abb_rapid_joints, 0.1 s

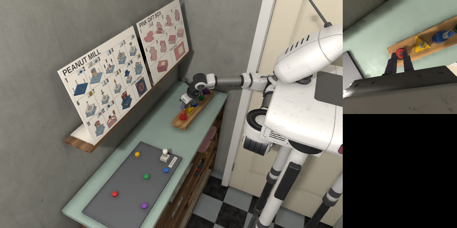R joints 94 98 -84 124 -99 74 -130, 664 -231 131, 39 -12 -91, -28 -96 1, 17. Torso joints 613. Base. Camera 233 817 1015, 34 -69 -64, -90 -44 1
MoveAbsJ [94.2,97.6,-84.1,124.4,-98.9,74.5,-130.4], vmax, fine, tool0;
g_MoveTo 17.3;
Set_torso [613.5];
Set_base [0.0,0.0,0.0];

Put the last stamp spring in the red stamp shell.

MoveAbsJ [93.9,97.3,-84.6,124.4,-99.4,74.3,-130.1], vmax, fine, tool0;
g_MoveTo 0.0;
Set_base [0.0,-0.1,0.0];
